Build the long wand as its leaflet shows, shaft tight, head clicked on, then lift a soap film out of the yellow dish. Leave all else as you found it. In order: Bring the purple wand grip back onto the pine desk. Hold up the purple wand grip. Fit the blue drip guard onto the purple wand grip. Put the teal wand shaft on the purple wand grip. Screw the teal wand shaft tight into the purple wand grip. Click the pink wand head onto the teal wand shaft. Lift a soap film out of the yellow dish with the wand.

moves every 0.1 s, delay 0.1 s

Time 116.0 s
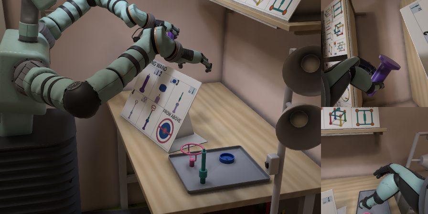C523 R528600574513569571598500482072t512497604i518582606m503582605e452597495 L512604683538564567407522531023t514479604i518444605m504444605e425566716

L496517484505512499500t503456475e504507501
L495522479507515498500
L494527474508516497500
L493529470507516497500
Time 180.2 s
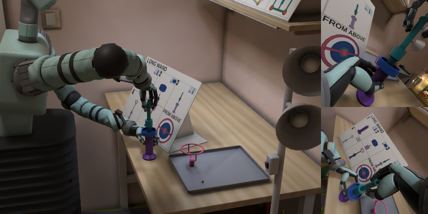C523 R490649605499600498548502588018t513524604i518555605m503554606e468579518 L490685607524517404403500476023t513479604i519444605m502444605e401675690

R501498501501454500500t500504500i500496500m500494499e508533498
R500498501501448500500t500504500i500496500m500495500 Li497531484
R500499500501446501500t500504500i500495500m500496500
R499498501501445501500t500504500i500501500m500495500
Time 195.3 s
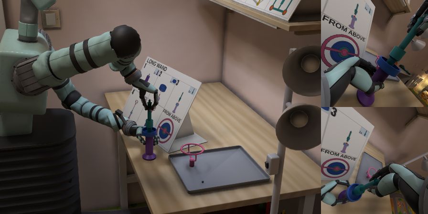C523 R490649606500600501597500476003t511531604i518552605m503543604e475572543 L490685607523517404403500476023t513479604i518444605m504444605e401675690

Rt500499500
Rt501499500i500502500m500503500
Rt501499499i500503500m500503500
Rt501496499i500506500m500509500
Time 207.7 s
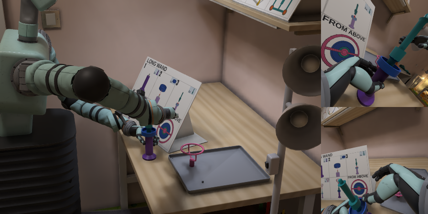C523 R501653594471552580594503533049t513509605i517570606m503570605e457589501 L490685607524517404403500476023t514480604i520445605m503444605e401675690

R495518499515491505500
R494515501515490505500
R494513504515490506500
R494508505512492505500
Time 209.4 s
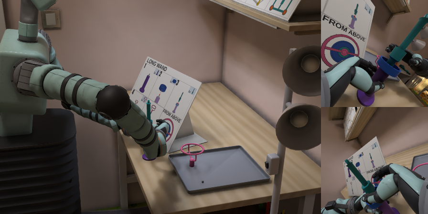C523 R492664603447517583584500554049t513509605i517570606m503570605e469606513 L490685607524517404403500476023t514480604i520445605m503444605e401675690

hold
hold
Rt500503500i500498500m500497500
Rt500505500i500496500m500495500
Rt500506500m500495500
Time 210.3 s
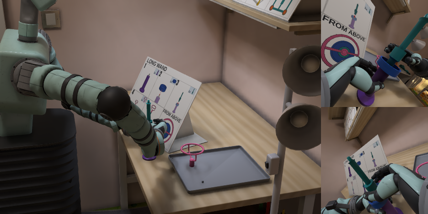C523 R491665605447517583584500554037t513515605i517564606m504563605e469607513 L490685607524517404403500476023t514480604i520445605m503444605e401675690

R499499501t500505500i500493500m500495500
Rt500505500i500493500m500495500
Rt500505500i500498500m500495500
Rt500510498i500491498m500496499
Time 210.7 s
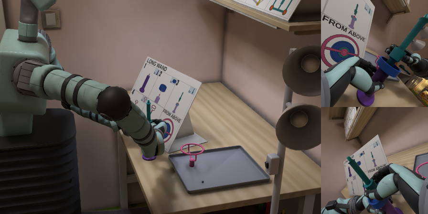C523 R491665605447517583584500554026t513519605i517557606m504558606e469607513 L490685607524517404403500476023t513480604i519445605m502444605e401675690

Rt502528489i500480492m500491496
Rt505542478i499470486m500485493
Rt506544474i498468483m501484492
Rt506544474i498467483m501483493
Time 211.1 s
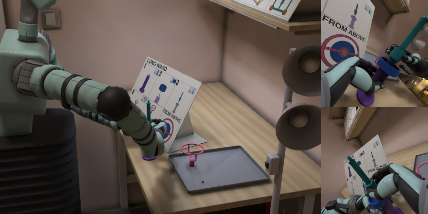C523 R491665605447517583584500554021t513522605i518555606m503556605e469607513 L490685607524517404403500476023t513480604i519445605m502444605e401675690

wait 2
Rm500483492
hold
R499498500500502500500
R499498499500509500500 Lt502456476
R498499499500515500500
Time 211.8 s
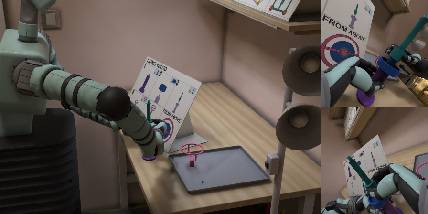C523 R491665605448517584585500553021t513522605i517555606m504556605e469607513 L490685607524517404403500476023t513480604i519445605m502444605e401675690

R497499499500518500500e487511484
R497498499500519500500
R497498499500519500500
R496498500500519500500
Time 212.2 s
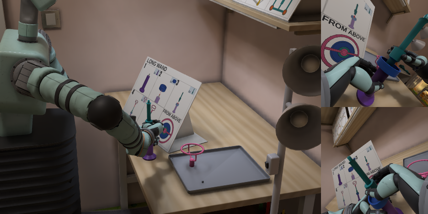C523 R491665605471517594595500530021t513522605i517555606m503556605e463611506 L490685607523517404403500476023t513479604i519445605m502444605e401675690

R497498500500519500500
R497499500500519499500
R497499500500519499500e503512506
R497499501500519500500
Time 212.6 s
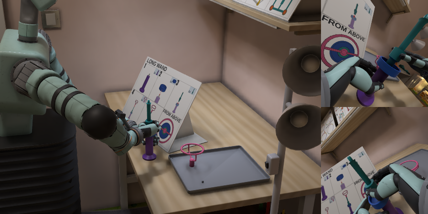C523 R490665605498517598600500502021t512522604i517555606m503556605e460617503 L490685606523517404403500477023t512479604i519445605m502444606e401675690

R497499501500519500500
R497499501500520499500
R497499501500520499500
R497499501500518500500 Li498532482m502518491
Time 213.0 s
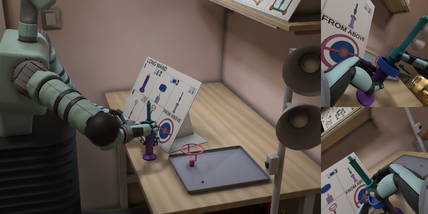C523 R490665605526517595596500473021t512523604i517556606m503556605e462624507 L490685606523517404403500477023t512479604i519444605m502443606e402675690

R498499501500511500500
hold
hold
Rt505533485i499475489m500487495
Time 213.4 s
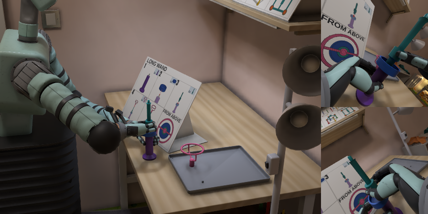C523 R490665605541518589591500458021t513523604i518556606m504557606e462631511 L490685606523517404403500477022t511479604i518445605m505443606e402675690

Rt501510498i500492498m500496499
Rt500499500i500501500m500501500
Rt500499500i499501500m500501500
Rt500499500i499502500m500502500 Lt505458477
Ri499503500m500503500
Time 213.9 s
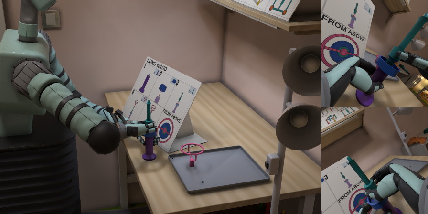C523 R490665605542518589591500458026t513519605i518557606m503558606e462631511 L490685606523517404403500477022t511479604i518445605m505444605e401675690

Rt500496499i500506499m500506499
Rt500491499i500509499m500510499
Rt500487499i500510499m500511499
Rt500492500m500506500
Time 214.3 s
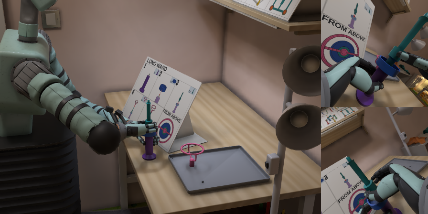C523 R490665605542517589590500457036t513515604i517563606m503564605e462631511 L490685606523517404403500476022t512479604i518445605m505444605e401675690

Rt500497500i500503500
hold
Rt500501500
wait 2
R494498489
R489499477t500504501i500497500m500497500
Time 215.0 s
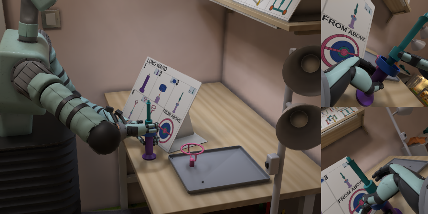C523 R490665605542517589591500457049t513508604i517570605m503570605e462631511 L490685606523517404403500476022t512479604i518445605m505444605e401675690

R488500473499498500500t500506501i500495500m500495500 Lt506457476i498531483m499517492
R493501473498495500500t500505500m500495500
R508507471497491501500t500504500i500495500m500495500e489467480
R522515469496488501500t500501500i500499500m500498500e492465484
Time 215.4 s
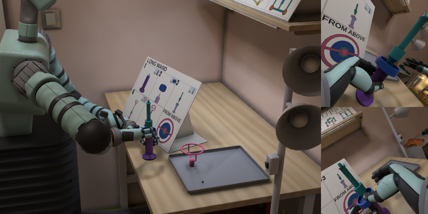C523 R486665593539519590592499461040t513513605i517566605m503566605e456624501 L490685606523517404403500476022t512479604i519445605m503444605e401675690

R533519471496488501500t501511498i500492499m500496499
R539521473496489501500t500501500i500498500m500498500
R542522475496491501500t500510498i500493499m500496499
R543522478495492501500t499498500i500502500m500500501
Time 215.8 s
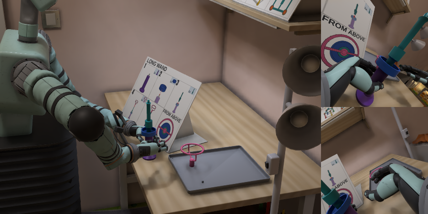C523 R499674581522524595598498478029t513519604i517560605m503562605e453614496 L490685606524517404403500476022t512479604i519445605m502444605e401675690

R543522481495492501500
R544523483495492501500t500495501e519510520
R542523489495492501500
R538520496494491501500
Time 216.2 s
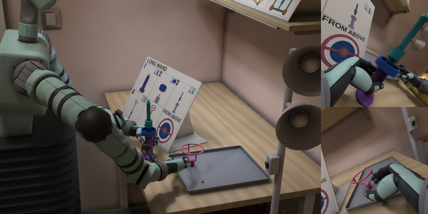C523 R518685571508531595600499492031t513518604i517561605m503562606e459617502 L490685606524517404403500476022t512479604i519445605m502444605e401675690

R526514505494492501500
R514508513495494501500
R505503511497497500500
hold
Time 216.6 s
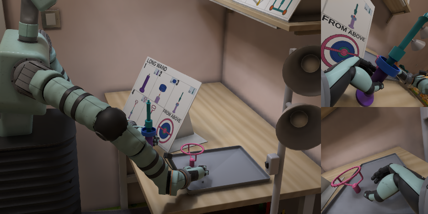C523 R531693572495538592600500505033t513517604i517562605m503562606e467621513 L490685607524517404403500476022t512479604i519445605m502444605e401675690

hold
hold
hold
hold
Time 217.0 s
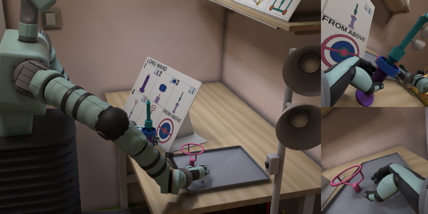C523 R531693573495539592600500505033t513517604i517562605m503562606e468622514 L490685607524517404403500476022t512479604i519445605m502444605e401675690

hold
R498498502
hold
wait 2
R499500512
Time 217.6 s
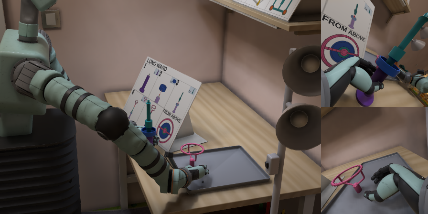C523 R531693573495539592600500505033t513517604i517562605m503562606e467622514 L490685607524517404403500476022t512479604i519445605m502444605e401675690

R498502523
R498502525
R498501523
R498501518
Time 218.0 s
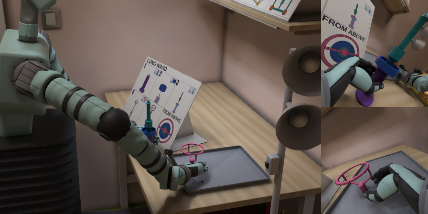C523 R530694581495539592600500505033t513517604i517562605m503562606e468624516 L490685607524517404403500476022t512479604i519445605m502444605e401675690

R498500514
R499500508
R499499503
hold
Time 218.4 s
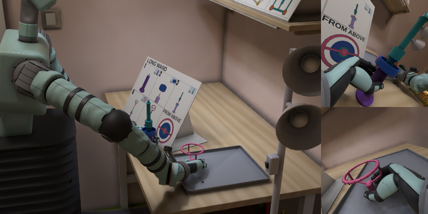C523 R530695587495539592600500505033t513517604i517562605m503562606e469625518 L490685607524517404403500476022t512479604i519445605m502444605e401675690

hold
Rt500503500i500498500m500496499
Rt500506500i500496500m500494499
Rm500494500
Rt500505500i500496500m500495500
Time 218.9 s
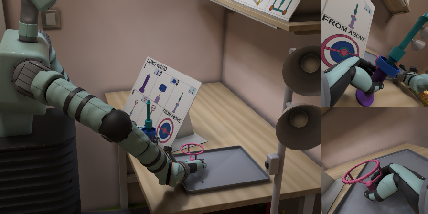C523 R530695587495539592600500505028t513519604i517560605m503558605e469626518 L490685607524517404403500476022t512479604i519445605m502444605e401675690

Rt500504500i500496500m500495500
Rt500504500i500496500m500495500
Rt500504500i500496500m500495500
Rt500504500i500496500m500497500
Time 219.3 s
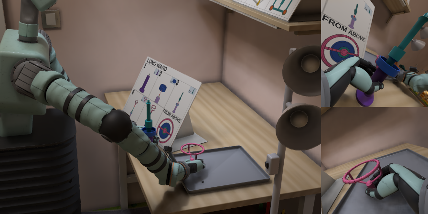C523 R530695587495539592600500505017t513524604i517555605m503552605e469626518 L490685607524517404403500476022t512479604i519445605m502444605e401675690

Rt499499500i500496501m500500499
Rt500502499i501500500m500498499
Rt502520493i500490496m500493497
Rt504536482i499480490m501487495
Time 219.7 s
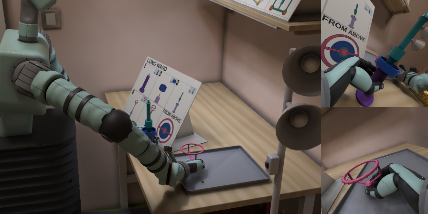C523 R530695587495539592600500505015t513524605i518552606m503551605e469625518 L490685607524517404403500476022t512479604i519445605m502444605e401675690

Rt506543472i498472484m501483491
hold
Rt506541473i499472484m500483491
hold
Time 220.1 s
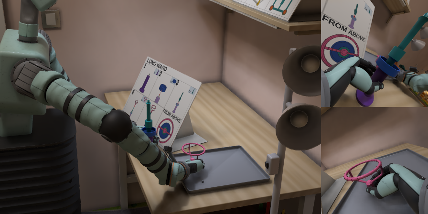C523 R530695587495539592600500505010t514528604i518551605m506550605e469626518 L490685606524517404403500476022t512479604i519445605m502444605e401675690

hold
R499488501
R499478501499499500500e502483495
R498472503496496498500e503475495
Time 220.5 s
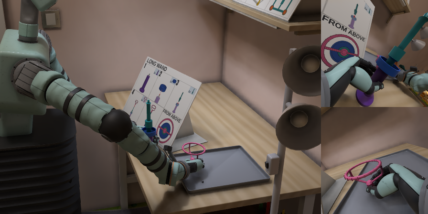C523 R530693587495539592600500505010t514528604i518552605m503550605e469624517 L490685606524517404403500476022t512479604i519445605m502444605e401675690

R497467506493493497500e503470495
R493460510491491496500e502463495 Lt507457476i498532482m502518491
R488453514490489496500e500459495
R483451517492490497500e497460494
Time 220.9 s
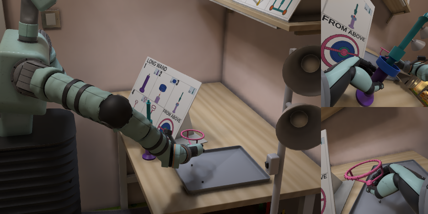C523 R528680589489548587599496514010t514528604i518552605m503550605e470611514 L490685607524517404403500476022t512479604i518445605m503444605e401675690

R479452517494491497500 Lm500517492
R475454517495492498500
R473454517497494499500
R470457515499495500500
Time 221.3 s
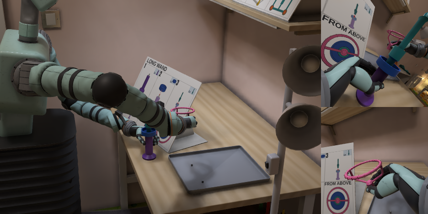C523 R520659596481558579596494528010t514528604i518552605m503550605e466594510 L490685607523517404403500476022t513479604i518445605m505444605e401675690

R467459514500496501500
R465461513502497501500
R462464512504497502500
R461472511506498503500
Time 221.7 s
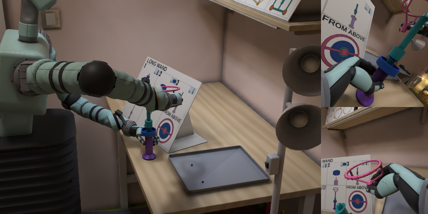C523 R506641602477558578594494533010t514528604i518552605m503550605e459586504 L490685607523517404403501476022t513479604i518445605m505444605e401675690

R464481509508499504500
R475495504509500504500
R485505502508501503500
R493505501505501502500
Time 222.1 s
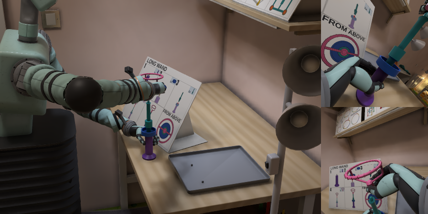C523 R492633605473549583594496533010t514528604i518552605m503550605e452595496 L490685607524517404403501476022t513479604i518445605m505444605e401675690

R497501501
hold
hold
R499504502
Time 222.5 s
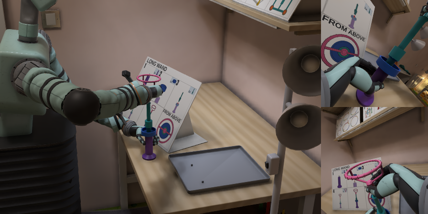C523 R490634605473545585595496532010t514528604i518552605m503550605e451601494 L490685607524517404403500476022t513479604i518445605m505444605e401675690

R500508502
R500507502501500499500
R499505501501500498500
R498503501501500497500
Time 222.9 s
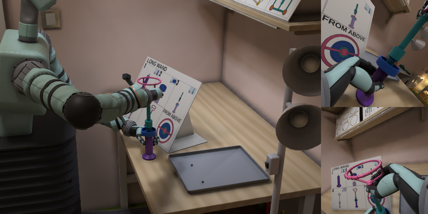C523 R491637605473544586595495532010t514528604i518552605m503550605e452605494 L490685607524517404403500476022t513479604i518445605m505444605e401675690

R497501501501500496500
hold
R499500501t504541473
hold
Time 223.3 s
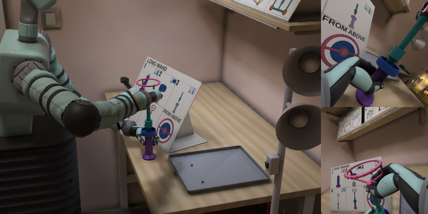C523 R490638605475544586594491532010t514528604i518552605m503550605e451609494 L490685607524517404403501476022t513479604i518445605m505444605e401675690

hold
R498502501502500498500
R498504500503500495500
R499506500503500493500
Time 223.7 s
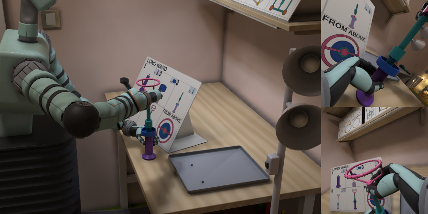C523 R490639605476544587594489532010t514528604i518552605m503550605e450611494 L490685607524517404403501476022t513479604i518445605m505444605e401675690

R499507501502500493500
R499508501502500493500
R499510501502500492500t502540474i499471483
R499511501502500493500t503540473i499471484
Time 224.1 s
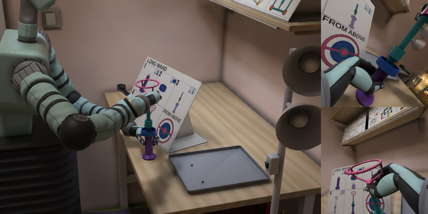C523 R490640605480542588592477532009t517529604i518553605m503549605e447620493 L490685607524517404403501476022t513479604i518445605m505444605e401675690

R499510501502501494500
hold
R500506502
R500505502
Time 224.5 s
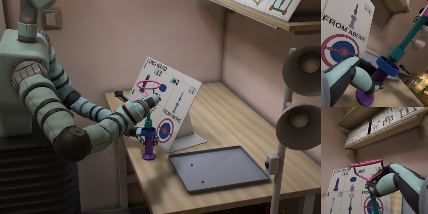C523 R490642605484541590590468530007t522532603i517554605m503549605e444627493 L490685607524517404403501476022t513479604i518445605m505444605e401675690

R499504502499500501500
R500501502497500505500
R500498502496500509500
hold
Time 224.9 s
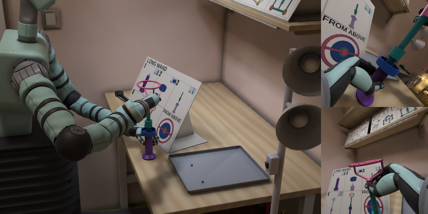C523 R490642605483541589590471531007t522532603i517554605m503549605e445625493 L490685607524517404403501476022t513479604i518445605m505444605e401675690

Lt507456476i498531483
hold
R499499501
hold
